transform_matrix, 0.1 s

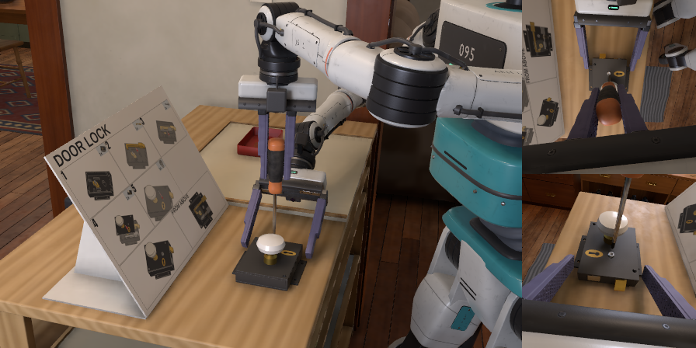R 440 -70 23, 38 73 -57, 89 -46 0, 115. L 453 -49 187, 0 0 -100, -96 28 0, 29. Base. Camera 673 896 610, -18 -90 -40, -98 19 2
right matrix: 0.260 0.888 0.378 0.440 0.506 -0.459 0.730 -0.070 0.822 0.002 -0.569 0.023; gripper: 0.115
left matrix: -0.282 -0.959 -0.003 0.453 -0.959 0.282 0.003 -0.049 -0.002 0.004 -1.000 0.187; gripper: 0.029
base: 0.000 0.000 0.000

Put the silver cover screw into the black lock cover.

right matrix: 0.266 0.888 0.374 0.440 0.510 -0.459 0.728 -0.070 0.818 -0.003 -0.575 0.023; gripper: 0.075
left matrix: -0.231 -0.973 0.002 0.452 -0.973 0.231 -0.004 -0.049 0.004 -0.003 -1.000 0.185; gripper: 0.001
